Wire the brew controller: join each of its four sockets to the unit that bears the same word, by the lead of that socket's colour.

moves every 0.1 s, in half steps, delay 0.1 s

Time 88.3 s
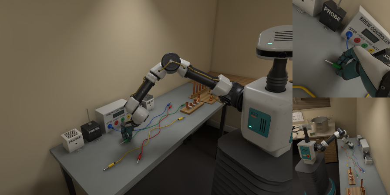C524 R464662471495600498432498573011t515530625i524558625m506554625r490540566l479539560e529553478

R508486500501504502500t501520494i498492498m500496497r500500497l500500497
R511460505502510507500i498491498m500494497l501500497
R517438513502524515500i498491497r500500497l501500497
R531430523500544521500m499493497r500500497
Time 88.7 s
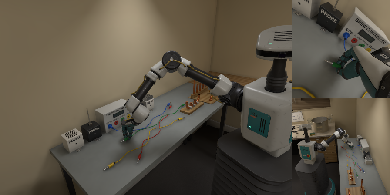C524 R465657472492600499436496577008t515534624i524558626m507556625r490540563l479539557e530551479

R539436530499558525500l500500498
R542450533496564522500r500500497l500500498
R544464534493568519500
R544474534491568516500r500501497l500501498
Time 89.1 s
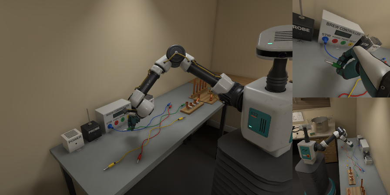C524 R471646478476597503472490595008t515534624i524558626m506556625r490540560l479539554e535546484

R547478532490568514500
R549482533488568513500
R549488533486568513500r499501499l500501499
R549494533484566512500
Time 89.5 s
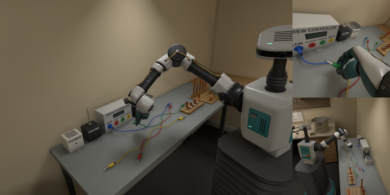C524 R480642485469595508520498598008t515534624i524558626m506556625r490541557l479540552e538546490

R551498531484566512500
R554506530484566512500r500501499l500501499
R547510524487556509500
R535512516490540507500
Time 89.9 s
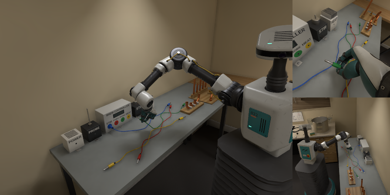C524 R490643492466593513562512578008t515534624i524558626m506556625r490542556l478542551e542552502

R522508509494524505500
hold
hold
hold
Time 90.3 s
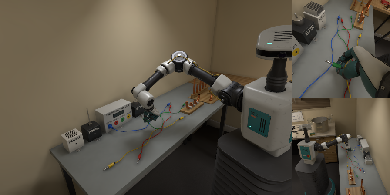C524 R494645494465593515572516567008t515534624i524558626m506556625r490542556l478542551e545558508

hold
hold
hold
hold
B505499502
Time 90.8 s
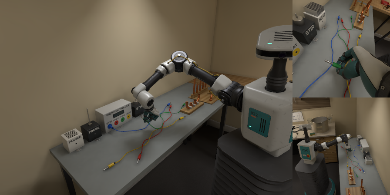C524 R494645494465593515572516568008t515534624i524558626m506556625r490542556l478542551e545558508

B513496506
B523493511
B532491515
B540489519
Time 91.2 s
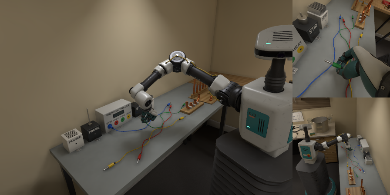C524 R488645491465593514571517569008t515534624i524558626m506556625r490542556l478542551e538558506

B544488521
B547487522
B547487522
B546488522
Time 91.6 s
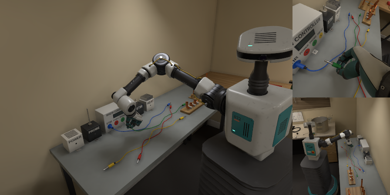C524 R465645478464593512566516573008t515534624i524558626m506556625r490542556l478542551e515558496

B542489520
B536490517
B529492514
B520494510
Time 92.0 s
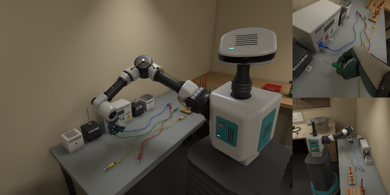C524 R444645463464593510562516577008t515534624i524558626m506556625r490542556l478542551e493558485

B510497505
hold
hold
hold
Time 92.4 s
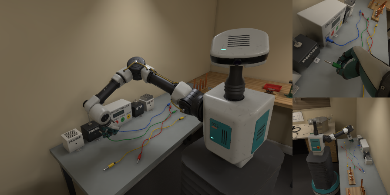C524 R437645459464593509561516578008t515534624i524558626m506556625r490542556l478542551e486558482

hold
hold
hold
hold
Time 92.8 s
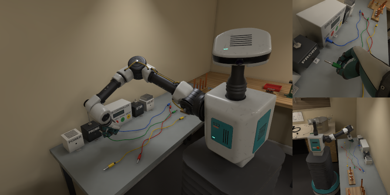C524 R438645459463593509561516578008t515534624i524558626m506556625r490542556l478542551e486558481

hold
R494506505492506493500
R482518511484512483500
R467530520478518475500
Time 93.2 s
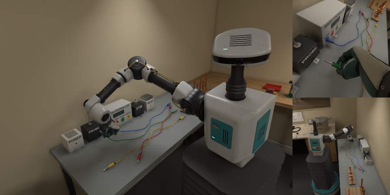C524 R437646459465593508562517577008t515534624i524558626m506556625r490542556l478542551e486558481

R459534526475520472500
R461524526479516477500
R470512525487510488500
R478502519
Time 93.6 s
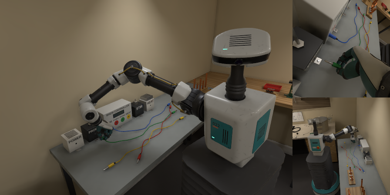C524 R430653463483598496574515565008t515534624i524558626m506556625r490542556l478542551e481563476

R485498516
R487494515
R490496514
R491496510
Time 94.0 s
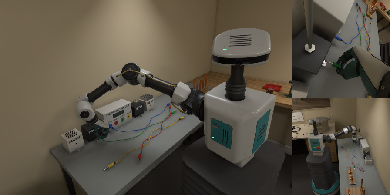C524 R426654467485599494575516564008t515534624i524558626m506556625r490542556l478542551e479564474

R493496508
hold
hold
hold
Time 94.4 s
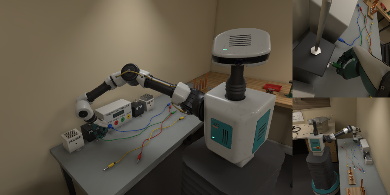C524 R424654469485599494575516564008t515534624i524558626m506556625r490542556l478542551e479565474

hold
R495496509501502498500t502520493i498489496m500491496r500501500
R485498516t503525490i498487495m500489494
R480496519t503526490i498486495m499488494
R480496519
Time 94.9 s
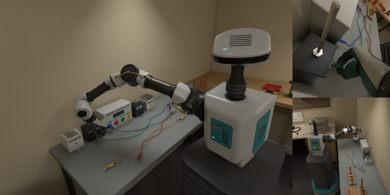C524 R423654470486599495576514563007t514534624i524557626m506556625r490543556l478542551e478566472

R482496520
R479496521t505526489i496486494
R482496520m501487493
R485496516
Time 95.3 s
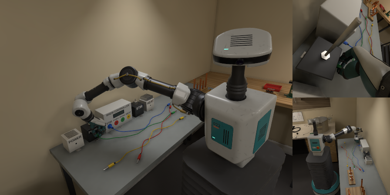C524 R419654473486599494576514563007t512535624i524557626m505556625r490543556l478542551e476567470

R485496516
R485496515
R493498508
R502498501
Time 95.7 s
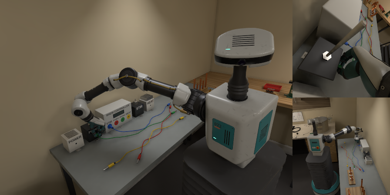C524 R419654473487599494577514563007t512535624i523557626m507557625r490543556l478542551e476569469

R505498497
R508496494
R507496496
hold
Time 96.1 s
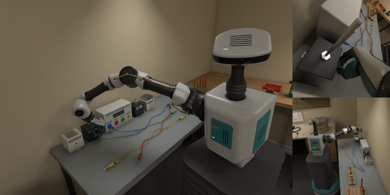C524 R420654473486599494576515563007t513534624i523557626m508556625r490543556l478542551e477567471

Rt503524491i498487495m498489495
Rt503522492i498488496m498490496r500500499
Rt502521493i498489496m498491496
Rt501511497i498494498m499495498
R507496498t500501500i499500500m501500500r500500501
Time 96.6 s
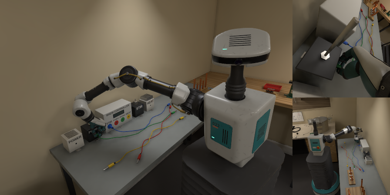C524 R420654473485599495576515563007t514534625i524557626m506556625r490543556l478542551e477567471

R507494498t500498500i500502500m501502500
R507492498t500496499i500504499m501504499
R507480496501496502500t500491499i500512499m500512499r500499502l500499501
R511462491505486506500t501481499i500520499m500520500r500498503l501497503
R511450482511470512500t501486500i500516500m499517500r500497504l500499504
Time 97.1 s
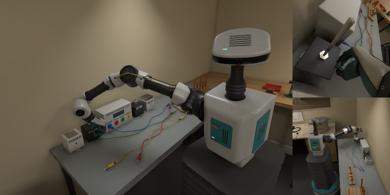C524 R420653472485599495575515564017t514529624i524562625m508561625r490543557l478542551e478566472

R510450472518448516500m499510500r500499506l500499503
R508460465522434517500m499503500l500501504
R506470458523430515500r500500504l501499504
R505480456521430512500l501499504
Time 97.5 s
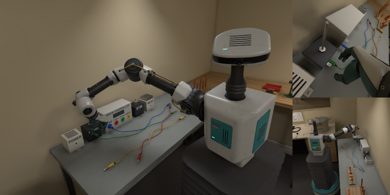C524 R422644467476597499549513586047t515515624i524578625m507578625r490540563l478540555e483558477

R505486454522428509500r500500502
R508488450523428507500t500501500
R509490448521428506500
R507494446521428506500
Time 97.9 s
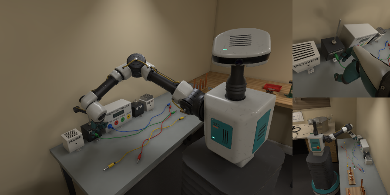C524 R422641458470595501500499600047t515515624i524578625m506578625r490540566l479539559e485553476

R508496444521430506500
R510500443523430507500
R511502441523428507500
R512508437523428507500
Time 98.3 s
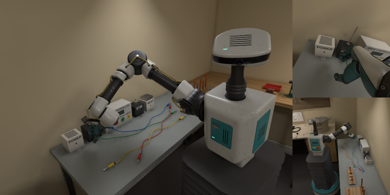C524 R423641447466594499452483586047t515516624i524578625m506578625r490540566l479539559e486549474

R512510431521428506500
R510514436520440504500
R508512452513458504500
R506508471508476502500
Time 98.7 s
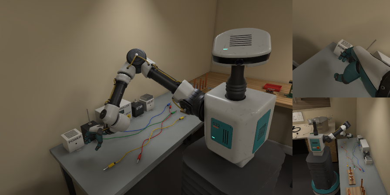C524 R425643434464593497419470550047t515516624i524578625m506578625r490540566l479539559e485546468

R506502487502490501500
hold
hold
hold
